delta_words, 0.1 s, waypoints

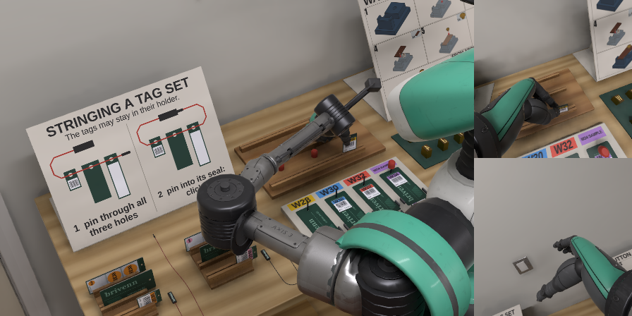R 186 671 1222, -92 34 21, 10 -31 94, 96, tips 15 -12 123, 21 106 124, 4 106 125, -13 107 122, -28 104 102. L 162 1075 1179, 38 91 15, 48 -6 -88, 0, tips 15 -38 124, 17 -50 125, 7 -44 70, -10 -40 62, -21 -39 56. Camera 1995, -5 69 73, 100 7 0

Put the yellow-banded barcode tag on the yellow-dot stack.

R right 0 tipaway 0 L right 4 up 27 near 12 tipnear 6 ccw 2 tipright 2t501492498i501505497m500500497r500500497l501499498
